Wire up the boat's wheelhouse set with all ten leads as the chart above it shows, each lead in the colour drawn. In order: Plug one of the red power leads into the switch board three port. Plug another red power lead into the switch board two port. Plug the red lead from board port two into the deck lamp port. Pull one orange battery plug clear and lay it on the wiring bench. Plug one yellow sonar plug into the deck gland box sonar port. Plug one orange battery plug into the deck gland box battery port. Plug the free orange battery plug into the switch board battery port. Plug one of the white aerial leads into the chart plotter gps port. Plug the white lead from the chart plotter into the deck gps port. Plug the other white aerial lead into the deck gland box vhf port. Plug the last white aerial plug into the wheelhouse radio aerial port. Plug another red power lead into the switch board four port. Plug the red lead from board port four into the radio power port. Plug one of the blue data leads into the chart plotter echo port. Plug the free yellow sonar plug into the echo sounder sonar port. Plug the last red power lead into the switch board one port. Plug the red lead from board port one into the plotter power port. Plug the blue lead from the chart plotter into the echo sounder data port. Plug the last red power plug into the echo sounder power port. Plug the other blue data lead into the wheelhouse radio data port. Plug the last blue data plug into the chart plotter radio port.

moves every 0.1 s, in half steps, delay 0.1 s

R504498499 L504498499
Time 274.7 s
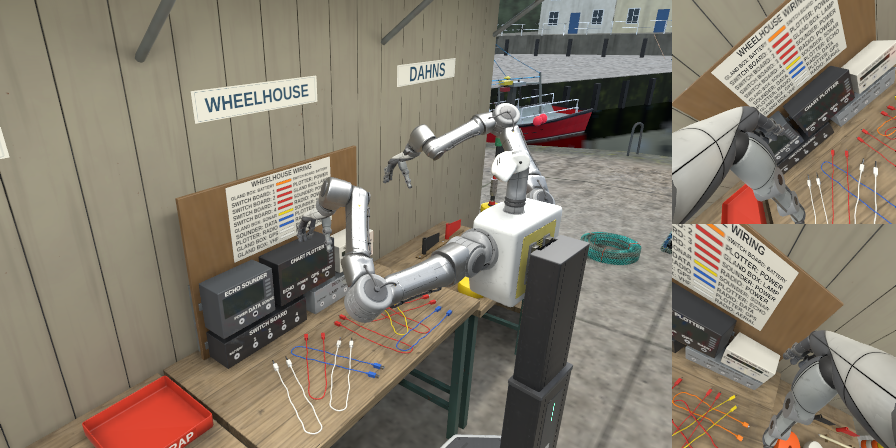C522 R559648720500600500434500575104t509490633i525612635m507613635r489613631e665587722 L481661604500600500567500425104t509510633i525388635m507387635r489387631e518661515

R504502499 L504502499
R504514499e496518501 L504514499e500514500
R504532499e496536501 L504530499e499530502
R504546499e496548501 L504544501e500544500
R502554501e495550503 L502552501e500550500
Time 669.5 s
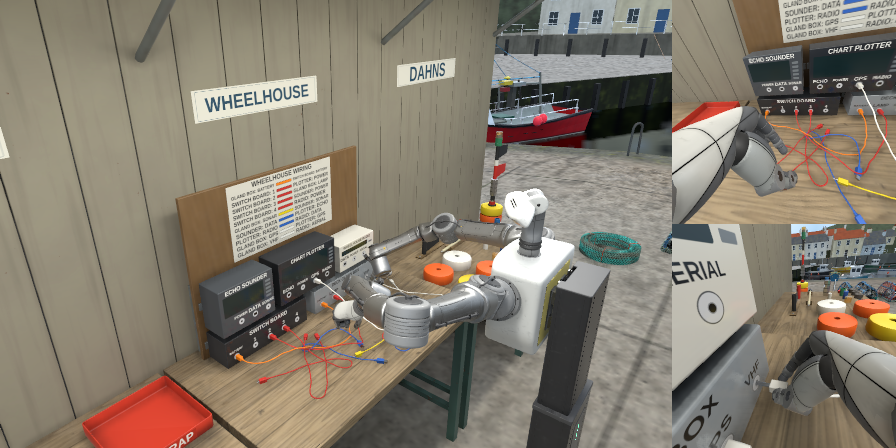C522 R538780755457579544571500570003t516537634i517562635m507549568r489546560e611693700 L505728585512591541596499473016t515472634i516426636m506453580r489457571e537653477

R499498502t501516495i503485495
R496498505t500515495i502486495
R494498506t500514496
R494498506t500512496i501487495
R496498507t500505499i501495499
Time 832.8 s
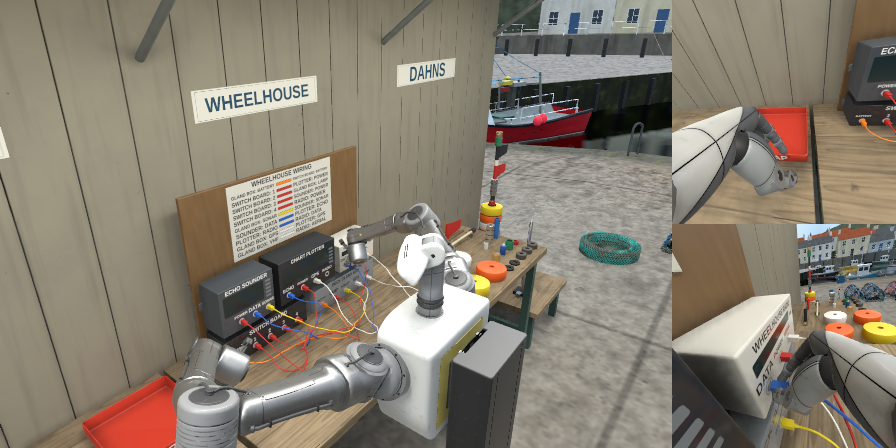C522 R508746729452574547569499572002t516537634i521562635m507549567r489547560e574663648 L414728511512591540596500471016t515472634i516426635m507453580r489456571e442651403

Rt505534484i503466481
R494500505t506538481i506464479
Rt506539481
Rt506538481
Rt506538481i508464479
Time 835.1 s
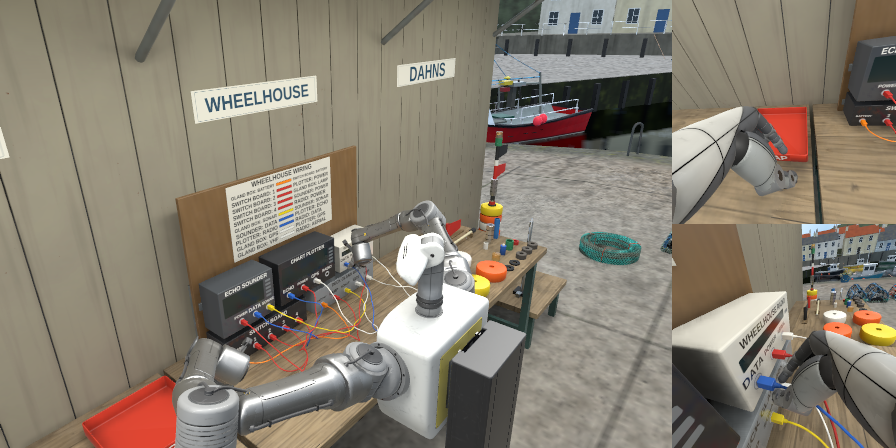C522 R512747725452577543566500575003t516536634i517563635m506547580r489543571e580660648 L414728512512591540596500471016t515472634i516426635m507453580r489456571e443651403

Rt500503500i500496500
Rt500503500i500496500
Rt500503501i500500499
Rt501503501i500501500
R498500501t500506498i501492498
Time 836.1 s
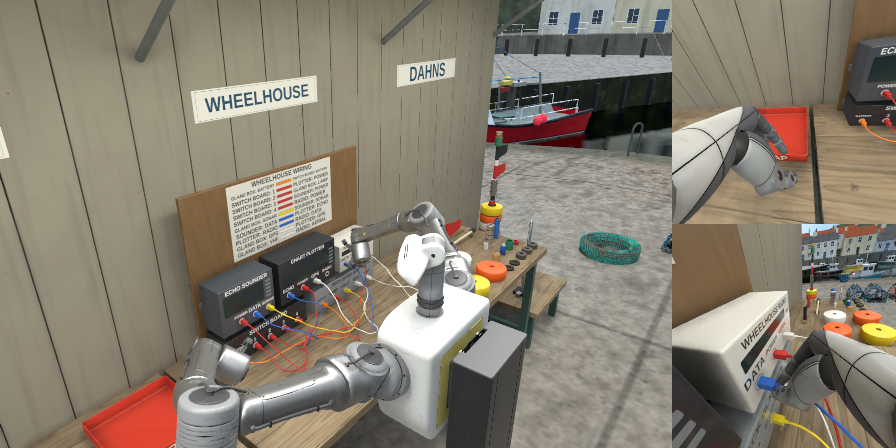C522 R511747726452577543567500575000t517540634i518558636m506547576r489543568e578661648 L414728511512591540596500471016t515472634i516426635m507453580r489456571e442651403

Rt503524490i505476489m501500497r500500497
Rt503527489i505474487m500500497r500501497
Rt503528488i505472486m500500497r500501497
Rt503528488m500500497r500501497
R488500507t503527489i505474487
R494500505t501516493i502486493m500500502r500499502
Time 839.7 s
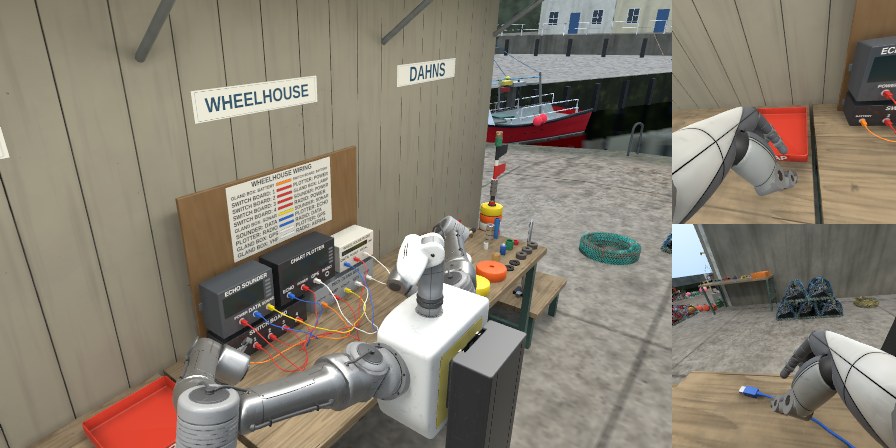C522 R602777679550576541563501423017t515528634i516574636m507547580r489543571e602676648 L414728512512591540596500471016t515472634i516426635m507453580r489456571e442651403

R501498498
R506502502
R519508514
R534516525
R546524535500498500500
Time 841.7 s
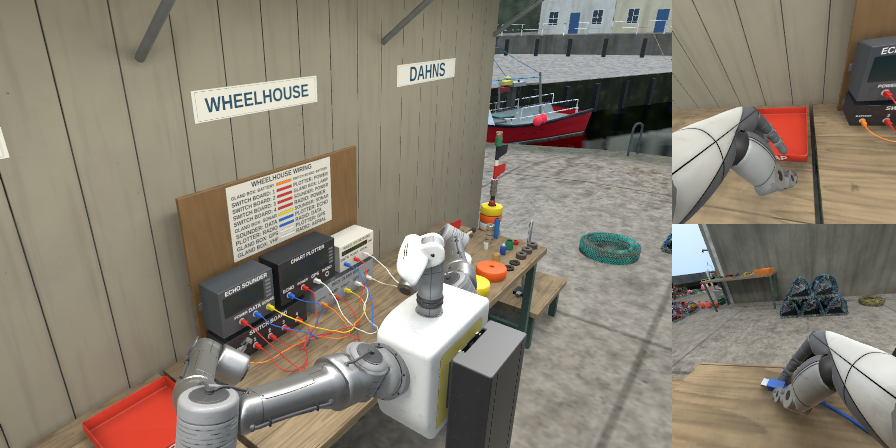C522 R614786689549577542565500424001t517538634i517562635m507547575r489543567e603682648 L414728512512591540596500471016t515472634i516426635m507453580r489456571e442651403

R501454498t501517494i503483493m500500497r500501497
R501460498t501517494m500500497r500501497
R501478498t501517494m500500497r500501497
R501492498t501517494m500500497
Rt502517494m500500497r500501498
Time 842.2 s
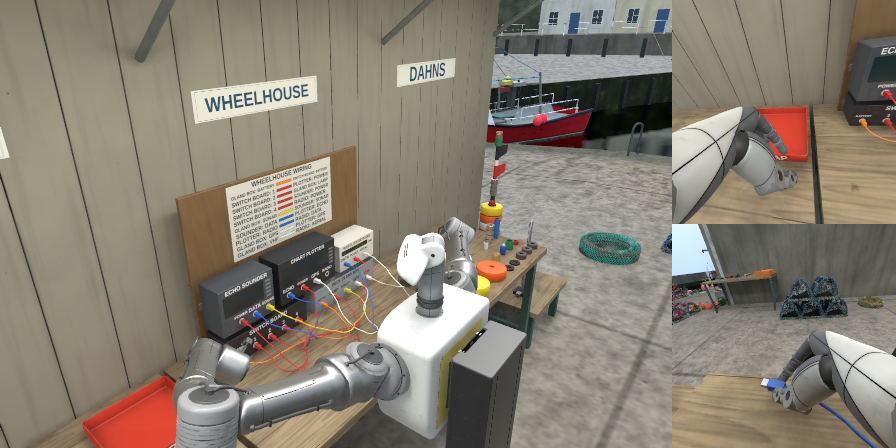C522 R614777689549577542565500424002t516537634i517563635m507548571r489545562e606677648 L414728512512591540596500471016t515472634i516426635m507453580r489456571e442651403

Rt502517494i503483494m500501498
R496492499500496500500t501518494m500501498r500502499
R475476499500488500500t501518494
R450456499500478500500t501517494i503483493
R429440499500470500500t502517494
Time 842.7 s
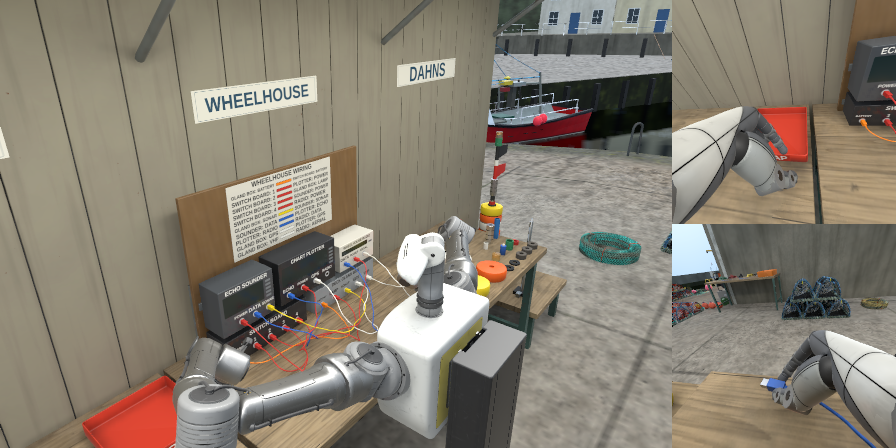C522 R610775690546577544569500428003t516537634i517563635m507549567r489547560e606673647 L414728512512591540596500471016t515472634i516426635m507453580r489456571e442651403

R415434499501464498500t502518494i503482493
R406440500501458498500t502522492i503478491
R401452503500456500500t503527489i504475488e460468502
R397460502500456500500t503529488i505473487
R395462501500454500500t502521492i504480491r500500499
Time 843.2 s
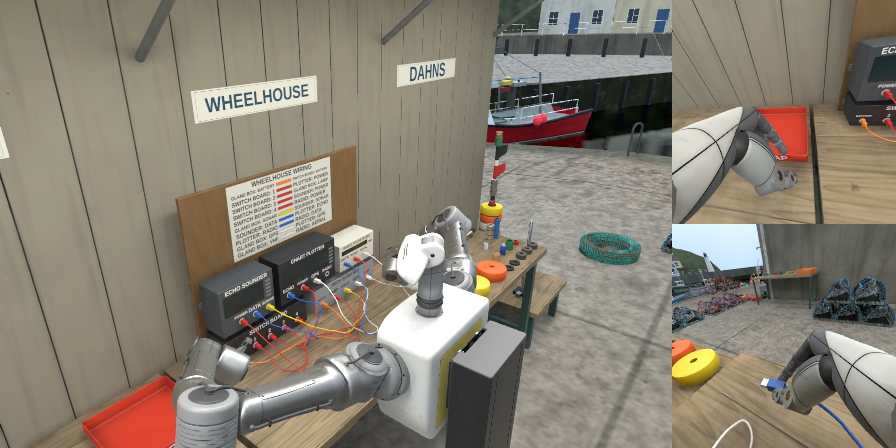C522 R586760691527577558590500457002t516537634i517562635m507549567r489547560e599663647 L414728512512591540596500471016t515472634i516426635m507453580r489456571e442651403

R397464502500454500500t501517494i502484493
R398462504502454501500t502517494i502483493
R399462502502452501500t501517494
R398460498500450500500t501517494r500500501
R399458494500448500500t502518494i503481493e464470493
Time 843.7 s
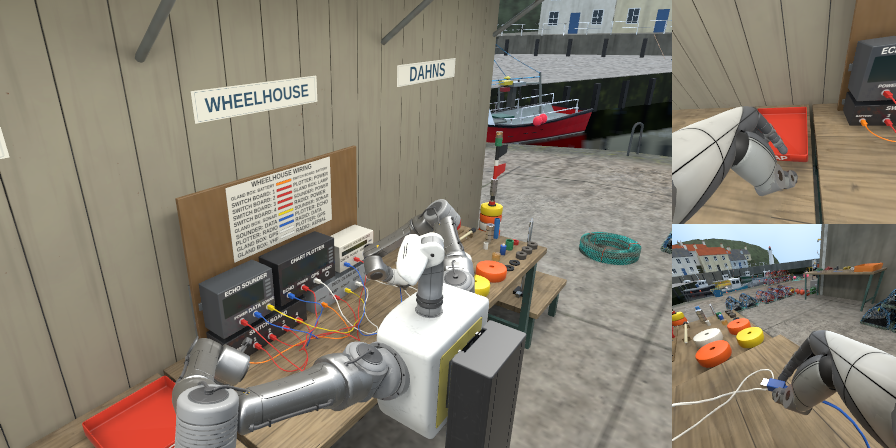C522 R557750692501577564600500499002t516537634i518563635m507549567r489547559e590657647 L414728512512591540596500471016t515472634i516426635m507453580r489456571e442651403

R400456492500448500500t501518494i502482493
R402456491500448500500t502517494
R402458493501448502500t502518494
R400466499501448502500t503522492i504478491
R400480507500452500500t503526489i505474488
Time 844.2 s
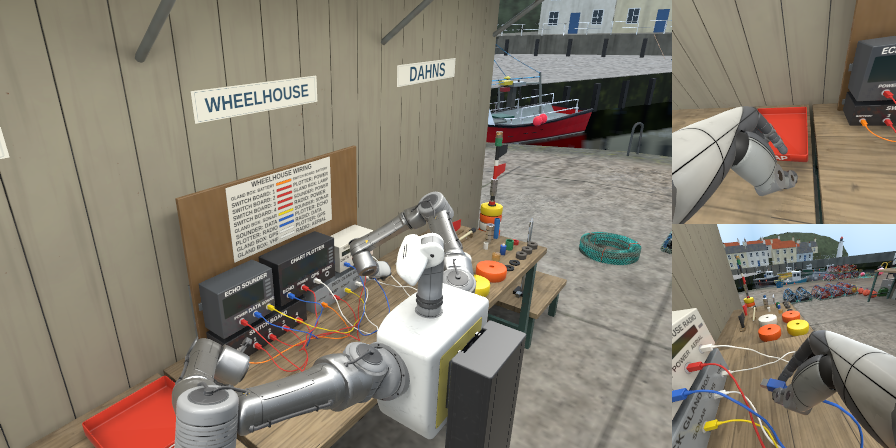C522 R528740691471577557589500545002t516537634i517563635m507549567r489547560e585650645 L414728511512591540596500471016t515472634i516426635m507453580r489456571e443651403

R399500517500458500500t503530487i504470485
R398518525499464502500t504534484i502467482e443516501
R405528531499470502500t505537481i506464479e441524503
R419530532501476502500t505538481e445528502
R446526527501486502500t505537481
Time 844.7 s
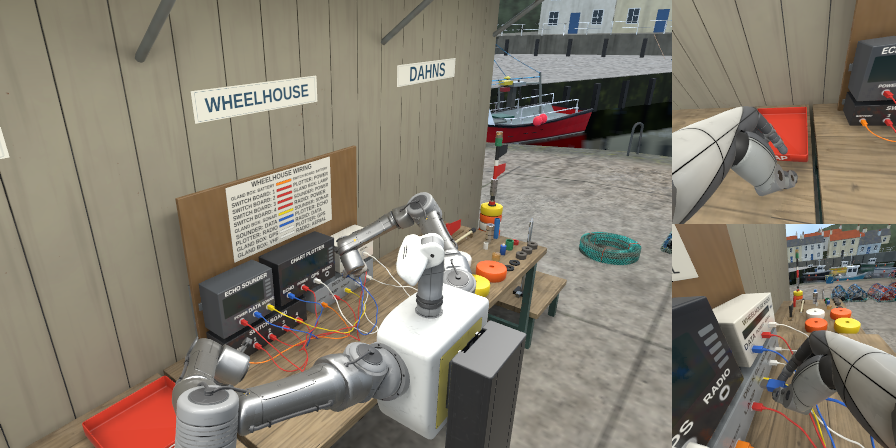C522 R501742696455577544569499572001t517538634i517562635m507549567r489547560e572653645 L413728512512591540596500471016t515472634i516426635m507453580r489456571e442651403

R470520522t505537481
R490510514t505537481
Rt505536482
Rt504529487i506471485r500500499
Rt503521492i504478491m500501499r500501498
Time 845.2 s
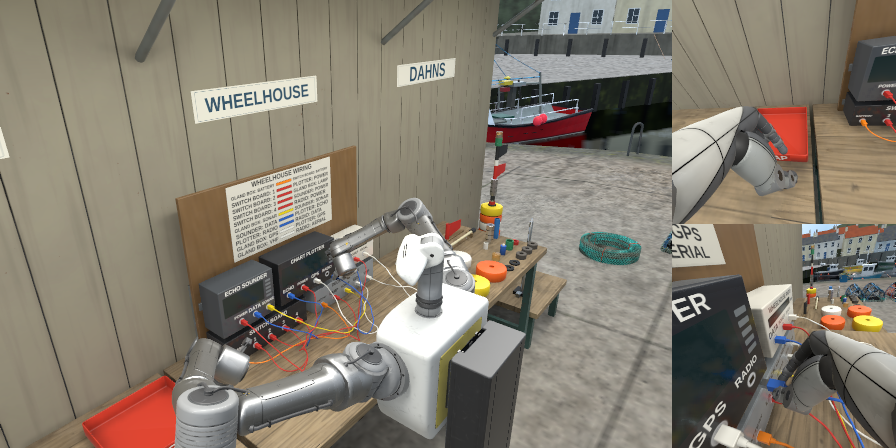C522 R494746700452577543566500575001t517538634i517562635m507549567r489547560e568656645 L414728511512591540596500471016t515472634i516426635m507453580r489456571e443652403

Rt502516494i503483493r500501499
Rt502517494
R504500499t502517494m500500501r500500501
hold
R504498499
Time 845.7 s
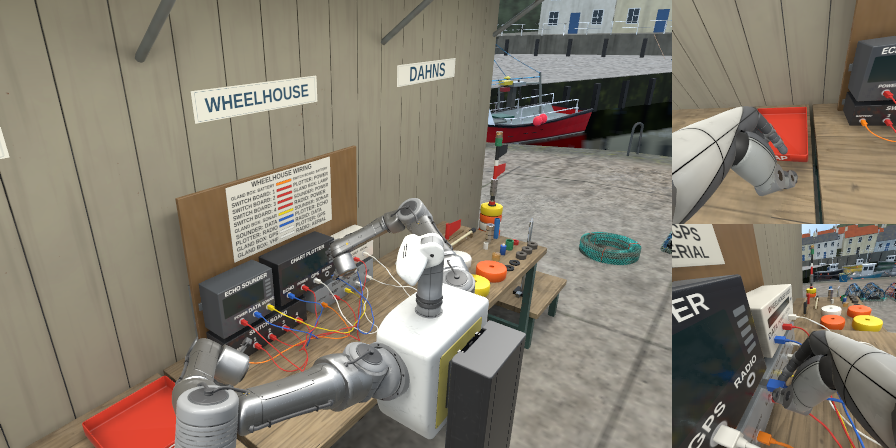C522 R494746700452577543566500575003t516537634i517563635m507549566r489548559e568656645 L413728511512591540596500471016t515472634i516426635m507453580r489456571e443651403

hold
hold
R496498505502498501500
R490498512501496502500t502517494r500499500
R487498515501496502500t502517494
R490498514t502518494
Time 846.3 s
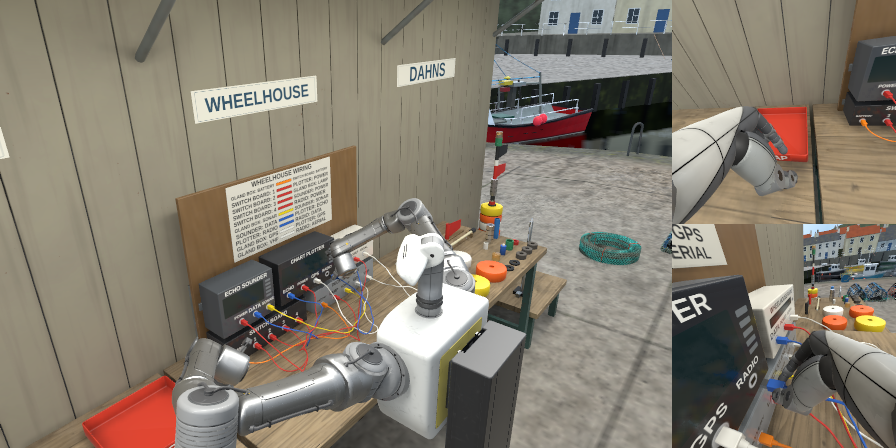C522 R493746702451576543565500576003t516537634i517562635m507549567r489547560e567657645 L413728511512591540596500471016t515472634i516426635m507453580r489456571e443651403

R491498510502498501500t502517494
R491498508t502517494
R492496506t502518494
R494496505t502518494
Rt502520493i503481492
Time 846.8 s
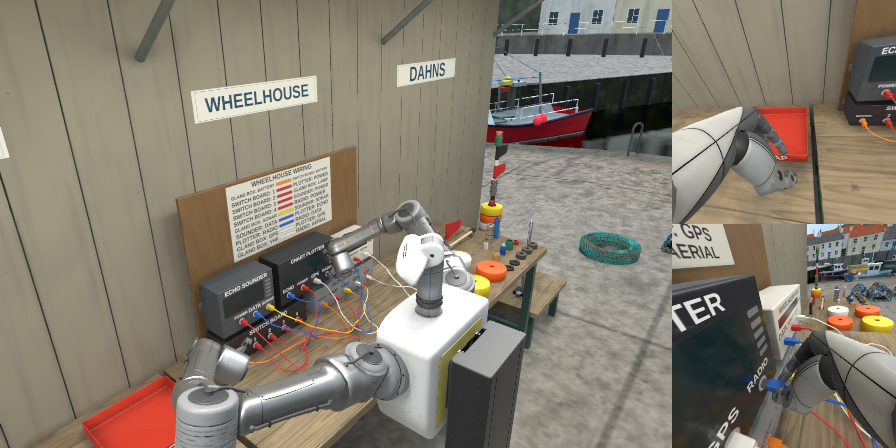C522 R490746704450575543564499576003t516537634i517563635m507549567r489547560e565658645 L414728511512591540596500471016t515472634i516426635m507453580r489456571e443651403

R499500502t503524491i504478490m500499500
Rt503528489i505474488
Rt504531486i506471485
Rt505535483i507467482
Rt505537481i508465480
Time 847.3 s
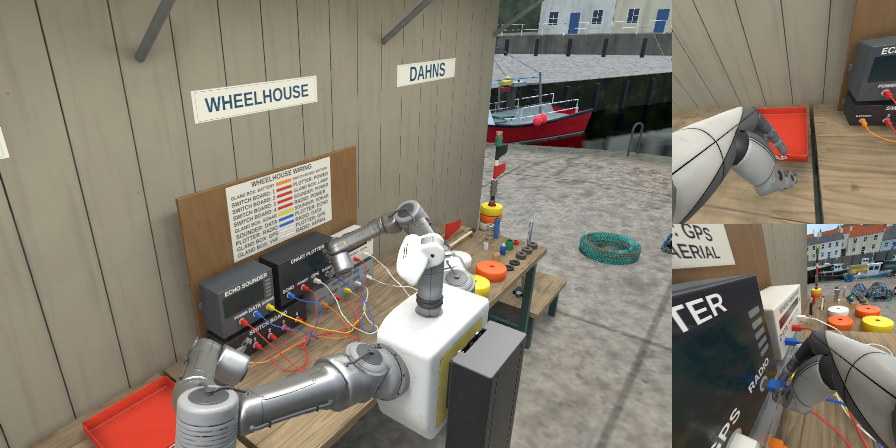C522 R490746704450575543564499577002t516538634i517562635m507548567r489547560e565658645 L414728511512591540596500471016t515472634i516426635m507453580r489456571e443651403

R499498502t505538481i508464479
R496500505t505537481
R491500508t505537481
R489500509t505537481
R489500509t505537481
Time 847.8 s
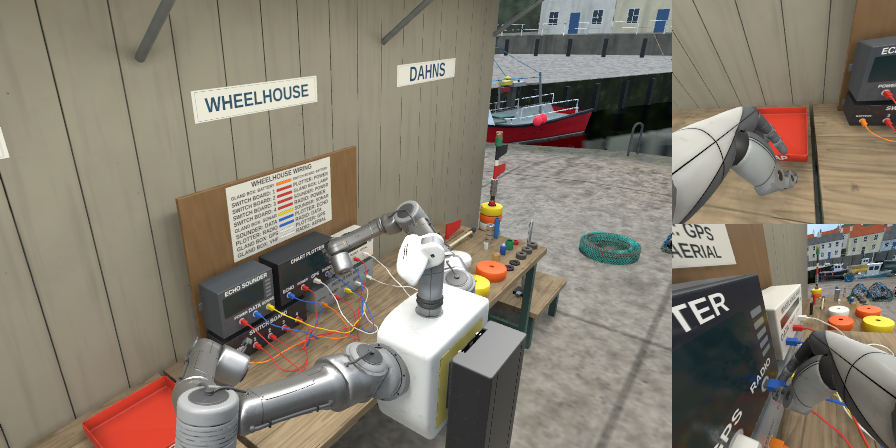C522 R489746705450576543564499576001t517538633i517562635m507548567r489547560e564659645 L414728511512591540596500471016t515472634i516426635m507453580r489456571e442651403

R488500511t505537481
Rt505537481
R491502510t505537481
R494500506t505537481
Rt505537481
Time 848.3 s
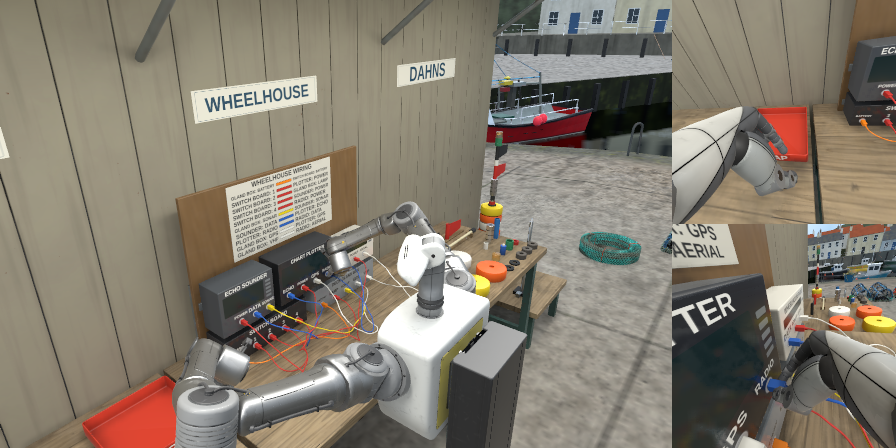C522 R488746706450576543564499577001t517538633i517562635m507548567r489547560e563660645 L414728511512591540596500471016t515472634i516426635m507453580r489456571e442651403

Rt505537481
Rt505537481
Rt504535483i507465481
R496500505t501518494i503482493
R499500502t500499500i500499500
R500500500i500501500
R500500500
Rt500500499i500500499
Rt500499500i500501500
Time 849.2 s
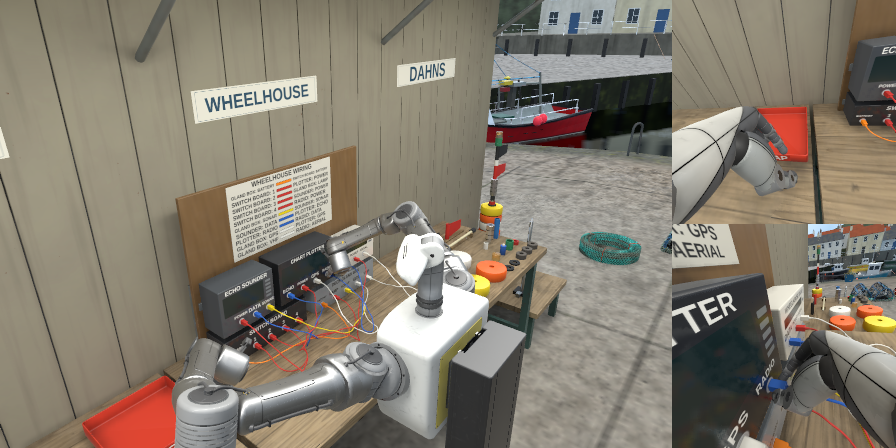C522 R488746706450575543564499577005t516536634i517565635m507548567r489547560e564659645 L413728512512591540596500472016t515472634i516426635m507453580r489456571e443651403

R507490496t499495500i499505500m500500501r500499501
R511478491t498492500i499509500m500499505r500498505
R522466484t499493500m500497506r500499507
R531458474i500504500m500499508r500500507
R546454460500498500500t500499501m500500504r500499506
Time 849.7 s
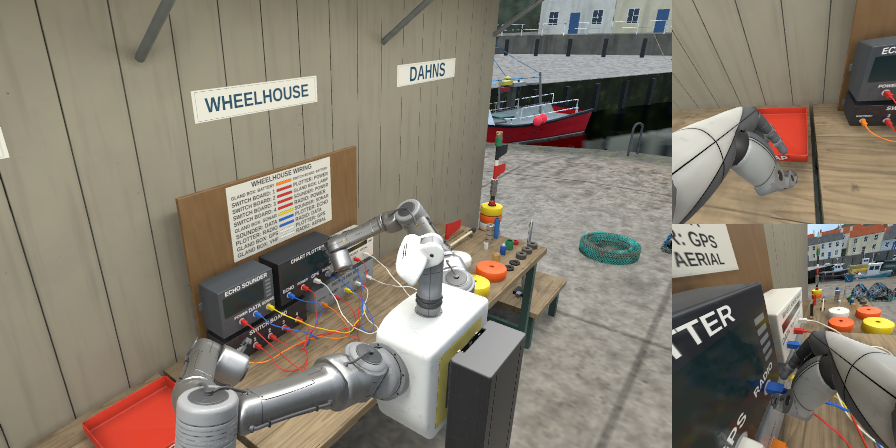C522 R491741704450575543564499577016t515528633i516573635m507546572r489545565e569655645 L413728511512591540596500471016t515472634i516426635m507453580r489456571e443652403

R559454445498492499500m500500503r500498504
R567464426495476494500m500500502r500499503e588454492
R569476412493456489500m500500502e609460487
R568484402491444487500m500500502r500500501e627470482
R566488399492438485500m500500502e630484477
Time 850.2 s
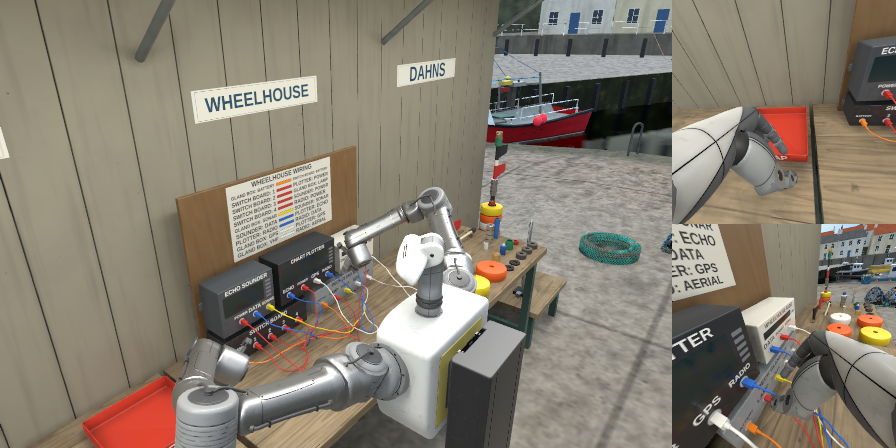C522 R504733688446578532550499586016t515528634i516574635m507546577r489544571e588645643 L414728511512591540596500471016t515472634i516426635m507453580r489456571e443651403

R563490396495434484500m500500502e632500471
R561488395495434484500e638516465
R561488395496434484500m499501502
R559488395498434485500
R555488404500440485500
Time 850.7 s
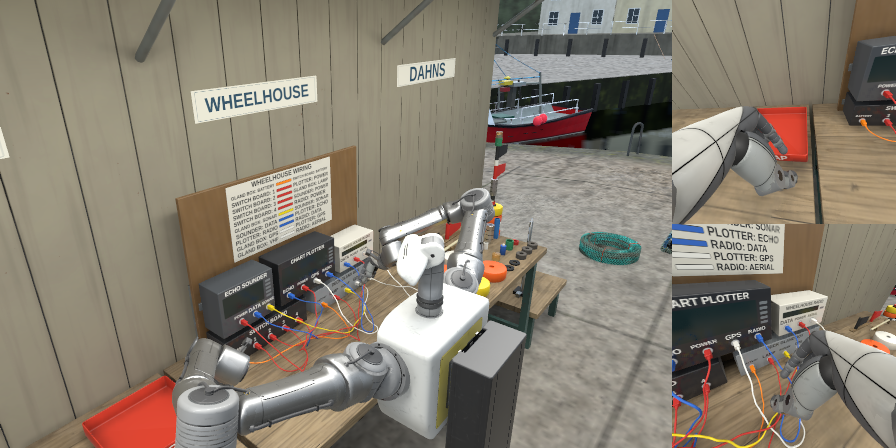C522 R520730660450586498496499600016t515528634i516574635m507546579r489543571e623646635 L414728512512591540596500471016t515472634i516426635m507453580r489456571e442651403

R546490418502450488500
R529494446502466494500
R511498476499484498500
hold
hold
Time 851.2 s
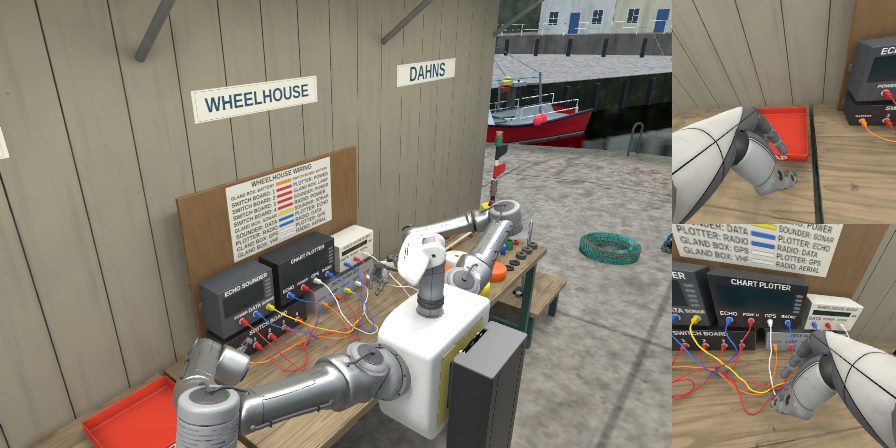C522 R530728642461591483460500592016t515528634i517574635m506547580r489543571e642653626 L414728511512591540596500471016t515472634i516426635m507453580r489456571e442651403

R502498499
hold
hold
hold
hold
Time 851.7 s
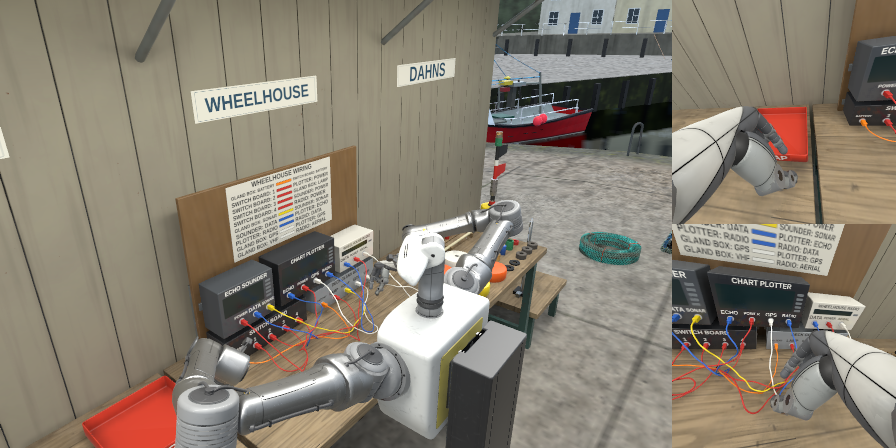C522 R530728642461591483460500592016t515528634i517574635m506547580r489543571e642653626 L414728511512591540596500471016t515472634i516426635m507453580r489456571e442651403

hold
hold
hold
hold
hold
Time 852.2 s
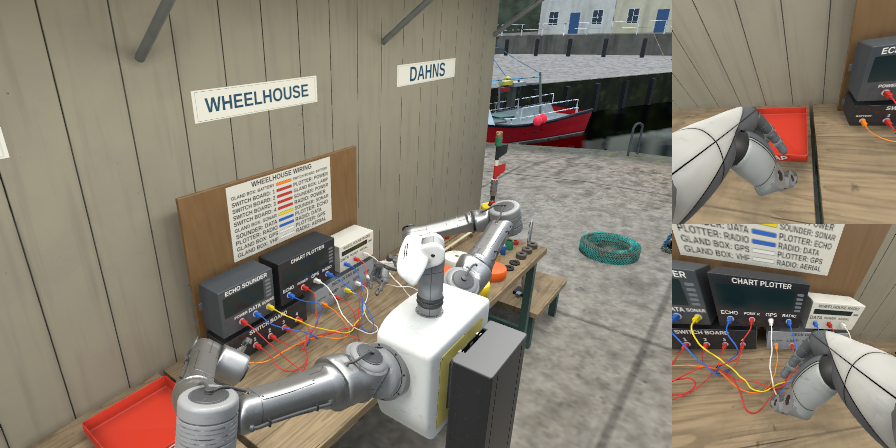C522 R530728642461591483460500592016t515528634i517574635m506547580r489543571e642653626 L414728512512591540596500471016t515472634i516426635m507453580r489456571e442651403

hold
hold
hold
hold
hold
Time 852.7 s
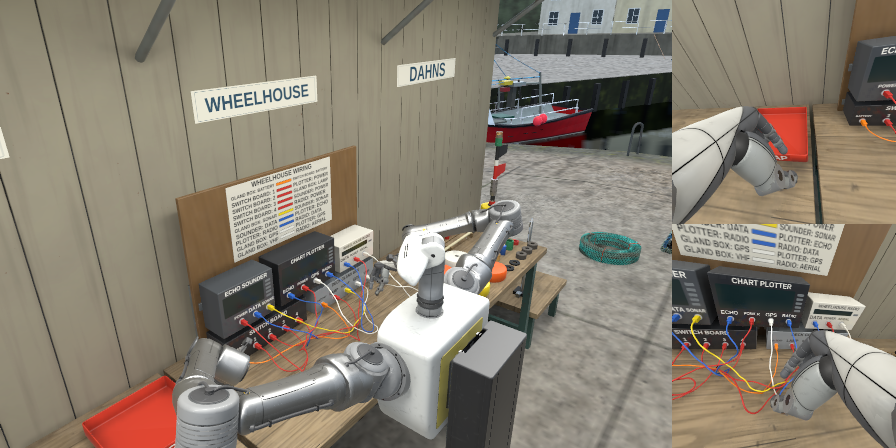C522 R530728642461591483460500592016t515528634i517574635m506547580r489543571e642653626 L414728512512591540596500471016t515472634i516426635m507453580r489456571e442651403

done
